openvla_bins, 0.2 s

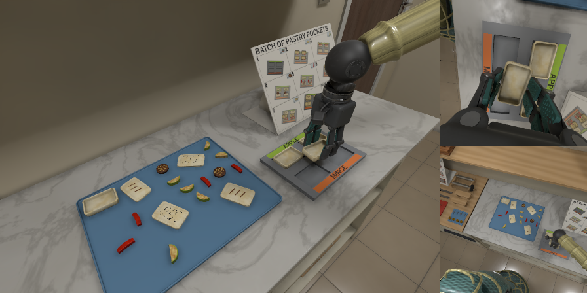R 277 -3 630, 4 76 65, -47 -56 68, 50. Base. Camera 499, -6 -76 -65

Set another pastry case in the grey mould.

165 122 140 126 113 115 112 128 128 128
